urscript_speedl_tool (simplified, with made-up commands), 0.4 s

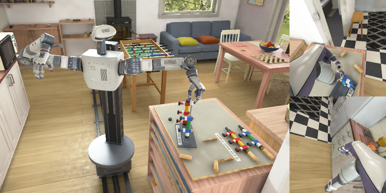R -631 576 1299, 0 100 0, -19 0 -98, 96, tips 15 -12 123, 21 106 124, 4 106 125, -13 107 122, -28 104 102. L 282 617 1050, -29 90 -32, -76 -1 65, 7, tips 15 -32 124, 15 -62 125, 7 -44 65, -10 -42 57, -21 -41 52. Base. Camera 932, 1 49 87, 100 -2 0

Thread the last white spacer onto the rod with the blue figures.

right: speedl(in_tool([0.000, 0.000, 0.000, 0.00, 0.00, 0.00]), a=5)
right: rq_move(0)
right: set_thumb([0.000, 0.000, 0.000])
right: set_index([0.000, 0.000, 0.000])
right: set_middle([0.000, 0.000, 0.000])
right: set_ring([0.000, 0.000, 0.000])
right: set_little([0.000, 0.000, 0.000])
left: speedl(in_tool([-0.063, -0.001, 0.129, 0.17, 0.00, -0.36]), a=5)
left: rq_move(255)
left: set_thumb([0.000, 0.000, 0.000])
left: set_index([0.000, 0.000, 0.000])
left: set_middle([0.000, 0.000, 0.000])
left: set_ring([0.000, 0.000, 0.000])
left: set_little([0.000, 0.000, 0.000])
set_base([0.000, 0.000, 0.000])
